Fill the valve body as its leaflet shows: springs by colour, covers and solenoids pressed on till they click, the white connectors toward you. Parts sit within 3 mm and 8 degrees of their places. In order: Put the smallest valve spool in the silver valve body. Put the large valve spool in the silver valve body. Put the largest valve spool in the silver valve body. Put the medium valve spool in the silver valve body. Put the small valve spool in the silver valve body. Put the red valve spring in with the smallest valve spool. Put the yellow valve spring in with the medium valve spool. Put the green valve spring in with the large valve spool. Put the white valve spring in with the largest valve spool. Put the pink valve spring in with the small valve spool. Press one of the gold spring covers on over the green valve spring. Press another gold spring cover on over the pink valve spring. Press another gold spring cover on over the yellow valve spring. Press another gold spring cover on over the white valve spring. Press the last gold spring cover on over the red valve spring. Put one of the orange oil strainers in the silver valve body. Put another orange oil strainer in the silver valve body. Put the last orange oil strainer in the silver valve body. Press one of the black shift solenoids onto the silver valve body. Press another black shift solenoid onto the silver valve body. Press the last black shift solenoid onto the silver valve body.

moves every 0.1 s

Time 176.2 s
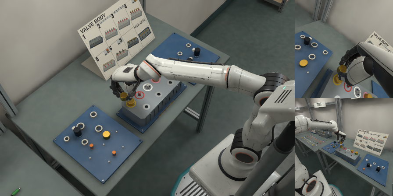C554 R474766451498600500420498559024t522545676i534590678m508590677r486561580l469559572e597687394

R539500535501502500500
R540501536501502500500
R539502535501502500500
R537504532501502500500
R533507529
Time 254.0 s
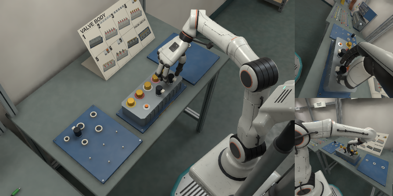C554 R527772483499600497417498444047t522532676i534600678m509600677r485558586l469557577e592690414

Rr500500505l500501504
Rr500500503l501500502
R501494500r500500503l501500502
R501483500
R493476495500499500500r500499502l500499502
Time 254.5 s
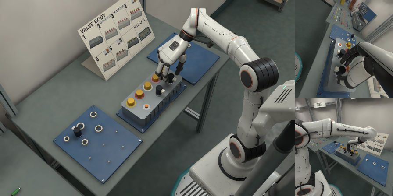C554 R527769483499600497417498444047t522532677i534600678m509600677r486558593l469557582e592690414

R480476487500498500500
R467484480500497500500l501499501
R459493475500497500500l501500501
R457502473500496500500l501500501
R455506472501495501500
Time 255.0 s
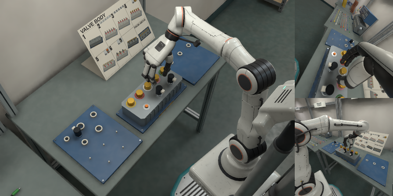C554 R509763472500600497421499439047t522532677i534600678m509600677r486557594l470556584e588690412

R456507473501495501500
R456507472500495501500
R456507473500495502500
R455507472500495502500
R456507473501495502500
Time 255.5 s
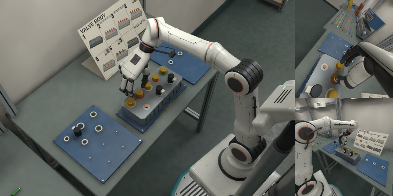C554 R485767457501600498427500431047t522532677i534600678m509600677r486557594l470556585e579693414

R455508473501495502500
R456508473500495502500
R456508473500494502500
R456507474500494502500
R455507473500495502500
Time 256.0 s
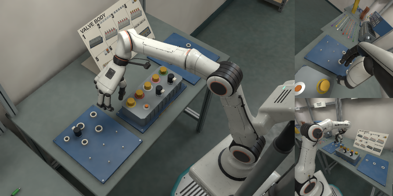C554 R460771442501600499435500424047t522532677i534600678m509600677r486557594l470556585e563699416

R456508473501495502500
R456507473501495502500
R456507473500495502500
R455508473500496502500
R458510475500497502500
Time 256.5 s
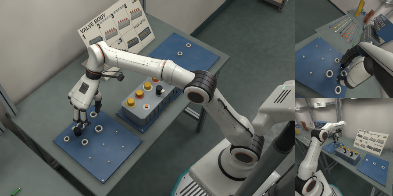C554 R435775427501600500443501418047t522532677i534600678m509600677r486557594l470556585e544712416

R461511477500497502500
R469513481500497502500
R479515488
R490511495
R497505499
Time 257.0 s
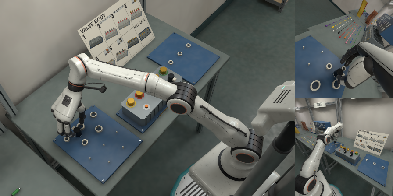C554 R420782418501600500446501416047t522532677i534600678m509600677r486557594l470556585e531726416

hold
hold
hold
hold
R501498501
hold
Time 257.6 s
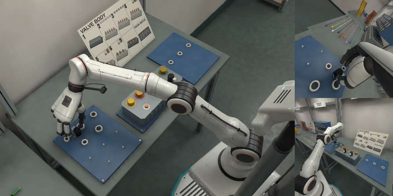C554 R420782418500600500446500416047t522532677i534600678m509600677r486557594l470556585e532726416

R502499501
hold
hold
hold
R501505501
R500511503500499500500
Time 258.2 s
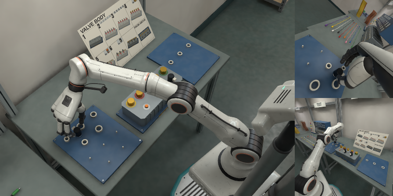C554 R420783418500600500446500416047t522532677i534600678m509600677r486557594l470556585e532726416

R500515502
R501514501
R502510500
R502507500
hold
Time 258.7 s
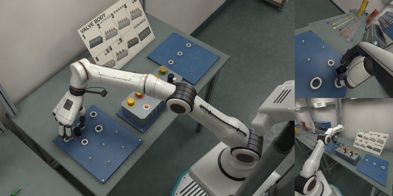C554 R420791419500600500446500416047t522532677i534600678m509600677r486557594l470556585e531727416

hold
hold
hold
Rt500503500i500496500m500498501
Rt500505500i500494500m500496501
Ri500494500m500495500
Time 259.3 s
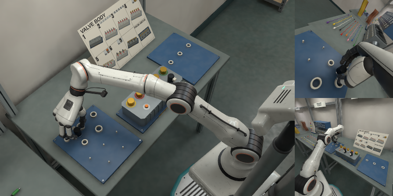C554 R420791419500600500446500416039t522536677i534596678m509597678r486557594l470556585e531727416

Rt500504500i500494500m500494500
Rt500504500i500494500m500494500
Ri500494500m500495500
Rt499504500i500494500m500494500
Rt499504500i500499500m500494500
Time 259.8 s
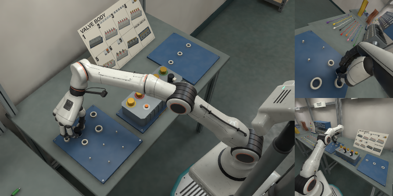C554 R420791419500600500446500416026t521541677i534588679m509589679r486557594l470556585e531727416

Rt499500500m500498500
Rt501511497i499493498m500495497r500500498l500500498
Rt502520494i498488496m500491495r500500496l501500496
Rt502519495r500500496
Rt502521494i498489497m499490496r500500496l501501496
Rr500500496l501501496
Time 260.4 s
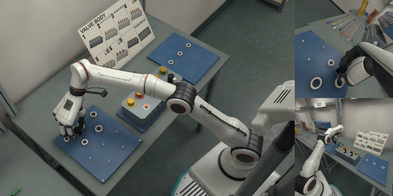C554 R420791419500600500446500416023t522543676i534586678m509587678r486557589l470556580e531727416

Rr500501496
R501492500t502521493i498488496r500501496l500501497
R501484500t502522493r500501496l500501497
R502478499t502524493i498487496m500489496r500501496l500501497
R502477500t502525492i498486495m500489495r500501496l500501497
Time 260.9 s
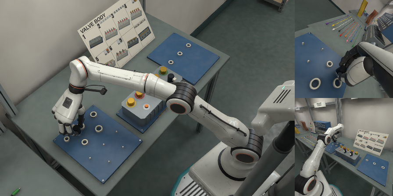C554 R420786419500600500446500416022t521543676i534586678m508587678r486558583l470558575e531727416

R502485500t503528490i498484494m500487494r500501497
Rt503529490r499502498l500501498
hold
Rr499502499
R502497500500501500500
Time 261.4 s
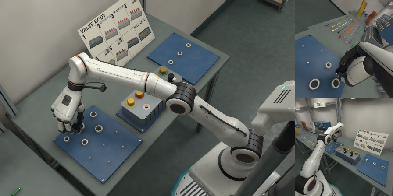C554 R420782419500600500446500416022t521543676i535586678m509587677r486560580l469559572e531727416

R509491502500506500500
R516486505500512500500
R521484506500516501500
R522488506500518501500
R521491506500519500500
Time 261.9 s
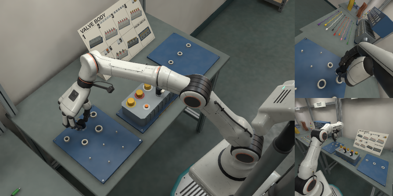C554 R427777421500600500429500430022t521543676i535586678m509587677r485560579l469559572e544711413

R520492506501519500500
R519493506501519500500
R518493505500519501500
R517493505501518501500
R517494505501518500500
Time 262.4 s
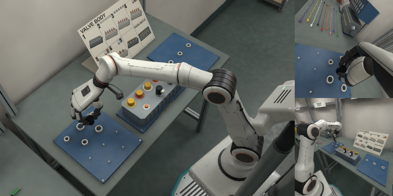C554 R437775425499600500408499460022t521543676i535586678m509587677r485560579l469559572e562698407

R517494504501518500500
R517495505501519500500
R516494504501518500500
R515494504501518500500
R515494504501518499500
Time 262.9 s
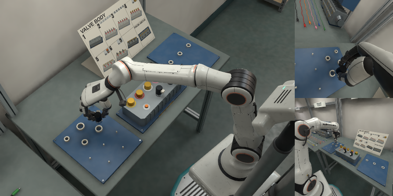C554 R445773428499600500400499495022t521543676i535586678m509587677r485560579l469559572e575691401

R515495504501518499500
R515495505501519500500
R515495504501519500500t504529490i496484494r500501500
R515495504501518499500
R514495505501518499500
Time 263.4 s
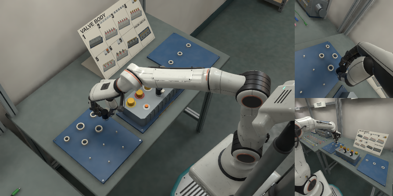C554 R452771430498600500404499527022t522543676i534586678m509587677r486561579l469559572e584689397

R514495505501519499500
R515495504501519499500
R515495504501519499500
R514495504501519499500
R514495505501519499500
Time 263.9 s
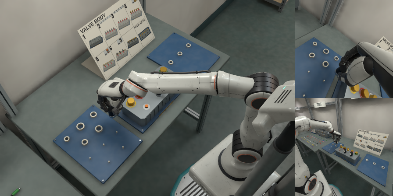C554 R460769433498600500422499563022t522543676i534586678m509587677r486561580l469559572e590688395

R514495505501518499500
R514496505501518499500
R515496505500519498500
R515495505500519498500
R515495505501519499500
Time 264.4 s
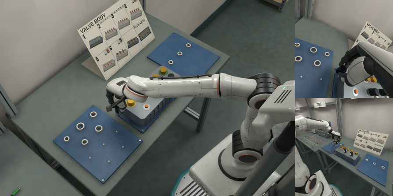C554 R467767435498600500449499586022t522543676i534586678m509586677r486561580l469559572e591687394

R515496505501519499500
R515496505500519498500
R515495505500519498500
R515495505500519498500
R516495505500519499500
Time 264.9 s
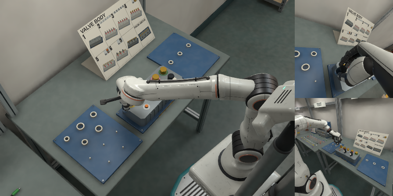C554 R475766438498600501483499599022t522543676i534586678m509586677r486561580l469559572e589688394

R516495505500519499500
R517496506500519498500
R517496506500519498500
R517496506500519499500
R519497506500519499500
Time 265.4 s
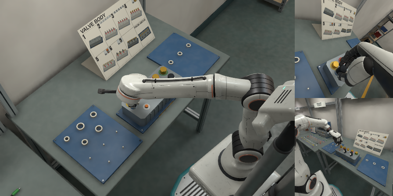C554 R484764441498600501519499598022t522543676i534586678m509586677r486561580l469559572e586688394

R520497507500519498500
R521498507499519498500
R522501507499519498500
R522505507500518499500
R517511505500513499500
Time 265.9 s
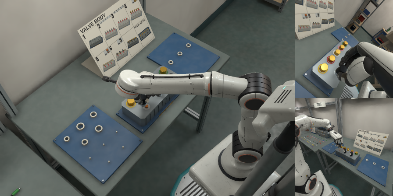C554 R494764445499600501548500587022t522543676i534586678m509586677r486561580l469559572e584689395

R512515504500508498500
R506510502
R503502500500501499500
hold
R501499500
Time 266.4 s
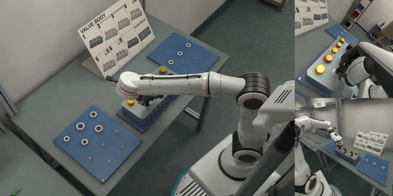C554 R498769446500600502557499582022t522543676i534586678m509586677r486561580l469559572e583689396

hold
hold
R500500501500499500500
R500502502500498500500
R500505502
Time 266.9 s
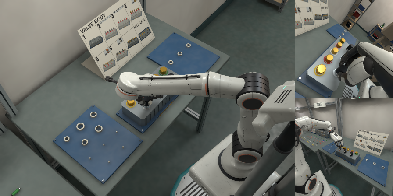C554 R497770446500600502556498583022t522543676i534586678m509586677r486561580l469559572e583689396

R501506501
R501505500
R501504500
R501504500t504529490m500488495
R502503500
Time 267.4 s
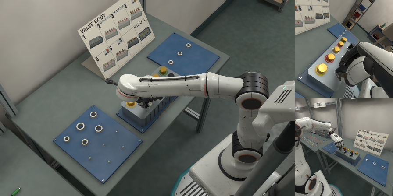C554 R497773447500600502556498583022t522543676i534586678m509586677r486561580l469559572e582689396

R502503500
hold
R500499501
R500496501
hold
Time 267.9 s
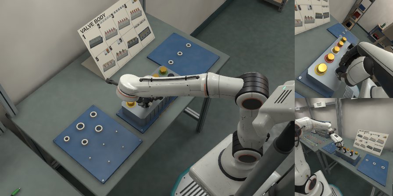C554 R497773446500600501556499583022t522543676i534586678m509587678r486561580l469559572e582689396

hold
Rt503522493i497487495m499491496
Rt501508498i499496499m500497499
Rt500499500i500501500m500501500
Rt500499500i500501500
Rt500499500i500501500m500502500
R501498500t500498500i500502500m500502500
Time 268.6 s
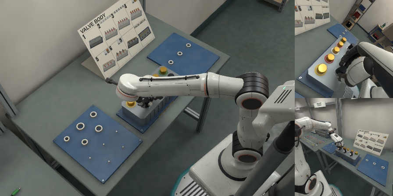C554 R497772447500600502556499583027t521541676i534589678m509590678r486561580l469559572e582689396

Rt500495500i500507500m500506500r500499502l500499502
Rt500489500i500512500m500512499r500500505
Rt500488500i500513500m500513500r500498505l501497507
Rt500493500r500495506l501499504
Rr500497506l501498507
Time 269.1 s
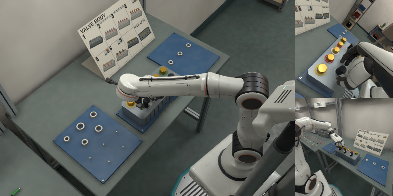C554 R497772446500600502556499583055t521528676i534604678m509604678r486557587l469557578e582689396

Rr500498505l501499506
R501498500l501499505
R501489500r500500503
R503480501500499500500
R510473505499494500500r500501502l500500501
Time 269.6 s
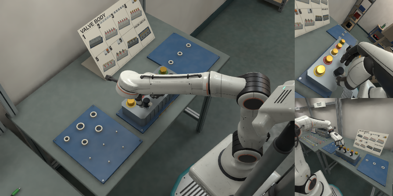C554 R498766447500600501555499584055t521528676i534604678m509604678r486556593l470555584e583689396

R518470510499489500500
R523471512500486501500
R524477511500484501500
R523481511500483500500
R522481512501483500500
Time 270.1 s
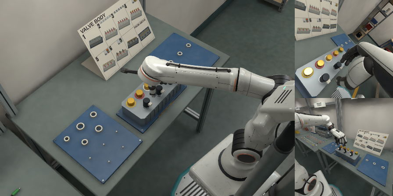C554 R509753453500600500528500596055t521528676i534604678m509605678r486557593l469555585e602687392

R522482511501483500500
R521483510500483500500
R522483511500483500500
R524482512501483500500
R526481514501484501500
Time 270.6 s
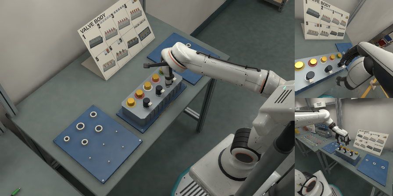C554 R521744459500600500494500600055t521528676i534604678m509605678r486557593l469555585e620689384

R526482514500485501500
R523488512500490500500
R518495509501495500500
R510500506
R504500502
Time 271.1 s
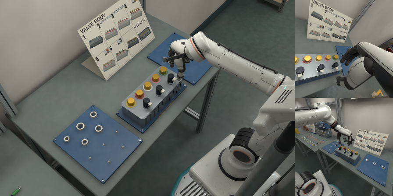C554 R530740464499600500481500598055t521528676i534604678m509605678r486557593l469555585e626692375

hold
hold
hold
hold
R500500500
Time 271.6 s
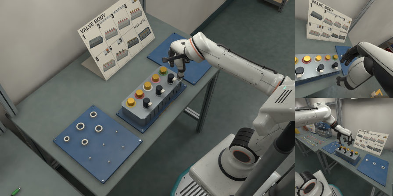C554 R530740464500600500481499598055t521528676i534604678m509605678r486557593l469555585e626692375

hold
R500500500
hold
hold
hold
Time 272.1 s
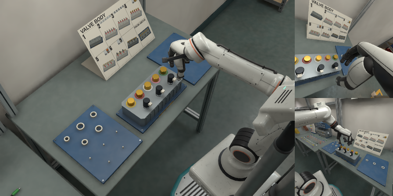C554 R530740464500600500481499598055t521528676i534604678m509605678r486557593l469555585e626692375

done
